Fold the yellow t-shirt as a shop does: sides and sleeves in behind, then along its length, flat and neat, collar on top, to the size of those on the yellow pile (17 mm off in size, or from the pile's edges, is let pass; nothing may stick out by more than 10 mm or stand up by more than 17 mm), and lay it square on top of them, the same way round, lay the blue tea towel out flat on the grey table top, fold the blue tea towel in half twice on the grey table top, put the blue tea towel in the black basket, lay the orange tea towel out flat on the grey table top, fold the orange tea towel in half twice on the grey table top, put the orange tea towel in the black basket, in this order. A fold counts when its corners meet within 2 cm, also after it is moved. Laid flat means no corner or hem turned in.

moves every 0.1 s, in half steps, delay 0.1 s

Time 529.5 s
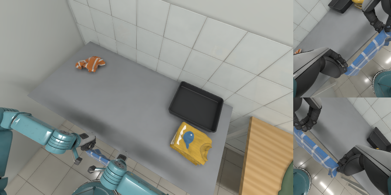C562 R477685252484593466533538587000t514538625i522550626m505550625e538638206 L437685272483592466451462421000t516456622i525446625m504447624e363636291

hold
hold
hold
hold
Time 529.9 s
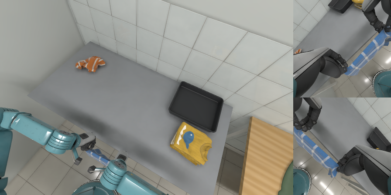C562 R477685252484593466533538587000t514538625i522550626m505550625e538638206 L437685272483592466451462421000t516456622i525446625m504447624e363636291

hold
R500502500 L500502500
R500506500 L500506500
R500512500 L500512500
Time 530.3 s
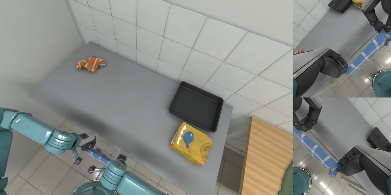C562 R477685252484593466533538587000t514538625i522550626m505550625e538638206 L437685272483592466451462421000t516456622i525446625m504447624e363637291

R502516500 L500518500
R502524500 L502524500
R502532502 L502532502
R503538505 L503538505
